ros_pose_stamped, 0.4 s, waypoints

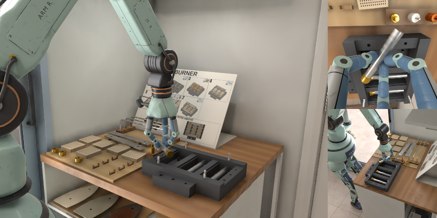R 457 -44 84, 7 0 -100, 86 -50 6, 11, tips 0 -18 146, 7 8 144, -8 8 143. Base. Camera -246 -577 405, 77 59 -24, 61 -79 2
pose: {position: {x: 0.4574, y: -0.0438, z: 0.0839}, orientation: {x: 0.865, y: 0.500, z: 0.031, w: 0.018}}
gripper: {position: 0.0106}
thumb: {thumb_x: 0.0000, thumb_y: -0.0177, thumb_z: 0.1461}
index: {index_x: 0.0075, index_y: 0.0078, index_z: 0.1439}
middle: {middle_x: -0.0082, middle_y: 0.0079, middle_z: 0.1435}
base: {forward: 0.0000, left: 0.0000, turn_left: 0.000}

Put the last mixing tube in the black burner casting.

pose: {position: {x: 0.4708, y: -0.0634, z: 0.0855}, orientation: {x: 0.976, y: 0.217, z: 0.015, w: 0.001}}
gripper: {position: 0.0004}
thumb: {thumb_x: 0.0000, thumb_y: -0.0090, thumb_z: 0.1422}
index: {index_x: 0.0043, index_y: 0.0024, index_z: 0.1414}
middle: {middle_x: -0.0057, middle_y: 0.0027, middle_z: 0.1414}
base: {forward: 0.0001, left: 0.0000, turn_left: 0.000}
